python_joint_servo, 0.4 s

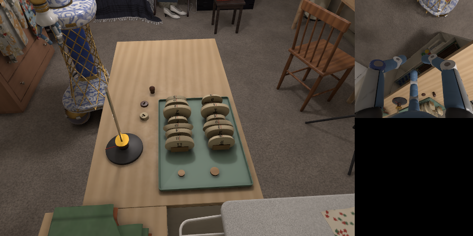R joints 32 32 36 107 -24 49 -74, 502 -27 201, 0 1 -100, 0 100 1, 38, tips 0 -27 147, 23 14 147, -23 13 147. Torso joints 590. Base. Camera 1670 168 803, -62 23 -75, 35 94 0
arm.servo_j([0.558, 0.556, 0.631, 1.872, -0.420, 0.851, -1.288])
arm.gripper.move(0.038)
arm.move_thumb(0.000, -0.027, 0.147)
arm.move_index(0.023, 0.014, 0.147)
arm.move_middle(-0.023, 0.013, 0.147)
torso.move(0.590)
base.move(0.000, 0.000, 0.000)

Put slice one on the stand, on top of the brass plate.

arm.servo_j([0.558, 0.555, 0.632, 1.873, -0.419, 0.850, -1.287])
arm.move_thumb(0.000, -0.026, 0.147)
arm.move_middle(-0.023, 0.014, 0.146)
base.move(0.008, -0.014, 0.018)
